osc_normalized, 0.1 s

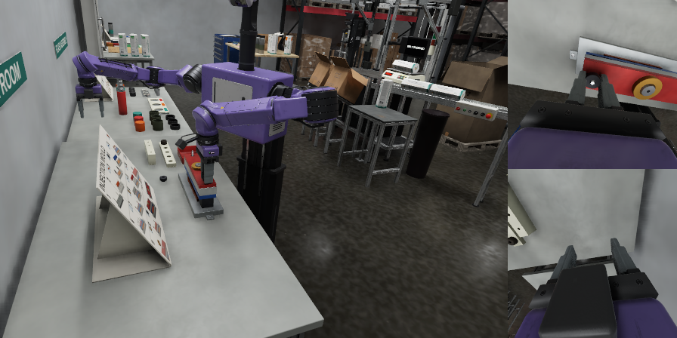R 397 -542 179, 0 0 -100, 86 -51 0, 66. L 383 130 127, -1 0 -100, -48 -88 0, 25. Base. Camera 1070 808 635, -73 -52 -44, -61 79 8

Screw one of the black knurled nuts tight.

[0.000, 0.000, 0.000, 0.000, 0.000, 0.000, -0.41, -0.006, 0.002, 0.000, 0.000, 0.000, -0.312, 0.99, 0.000, 0.000, 0.000]
